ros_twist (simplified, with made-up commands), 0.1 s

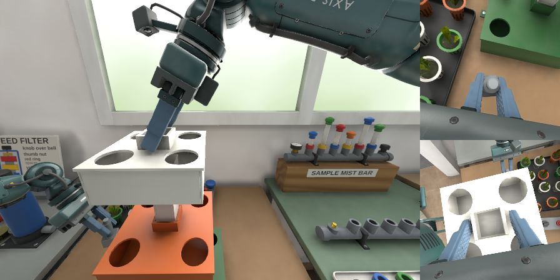R 347 82 430, -1 50 -87, 100 1 0, 59. L 434 293 121, 0 -57 -82, -100 0 0, 20. Base. Head 0 20. Camera 122 0 502, 94 0 -34, 0 -100 0

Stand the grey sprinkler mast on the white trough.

right_twist: {linear: {x: 0.000, y: 0.000, z: 0.000}, angular: {x: 0.00, y: 0.00, z: 0.00}}
right_gripper: {position: 0.068}
left_twist: {linear: {x: -0.039, y: -0.061, z: 0.221}, angular: {x: 0.02, y: -0.02, z: -0.05}}
left_gripper: {position: 0.000}
cmd_vel: {linear: {x: 0.000, y: 0.000}, angular: {z: 0.00}}
head: {pan: 0.00, tilt: 0.00}
